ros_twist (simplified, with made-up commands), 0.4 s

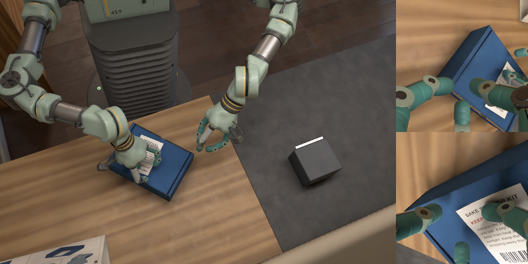R 627 -61 935, 26 27 -93, -95 26 -19, 48, tips 0 -32 147, 28 16 146, -27 16 147. L 616 114 993, 32 -51 -80, 44 -67 60, 20, tips 0 18 146, 16 -9 146, -16 -9 147. Base. Camera 980 -70 2024, -36 16 -92, 26 96 6

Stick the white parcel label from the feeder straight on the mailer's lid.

right_twist: {linear: {x: 0.000, y: -0.001, z: 0.000}, angular: {x: 0.00, y: 0.00, z: 0.00}}
right_gripper: {position: 0.059}
right_thumb: {thumb_x: 0.000, thumb_y: 0.000, thumb_z: 0.000}
right_index: {index_x: 0.000, index_y: 0.000, index_z: 0.000}
right_middle: {middle_x: 0.000, middle_y: 0.000, middle_z: 0.000}
left_twist: {linear: {x: -0.083, y: -0.171, z: -0.048}, angular: {x: 0.05, y: 0.01, z: 0.50}}
left_gripper: {position: 0.020}
left_thumb: {thumb_x: 0.000, thumb_y: 0.000, thumb_z: 0.000}
left_index: {index_x: 0.000, index_y: 0.000, index_z: 0.000}
left_middle: {middle_x: 0.000, middle_y: 0.000, middle_z: 0.000}
cmd_vel: {linear: {x: 0.000, y: 0.000}, angular: {z: 0.000}}
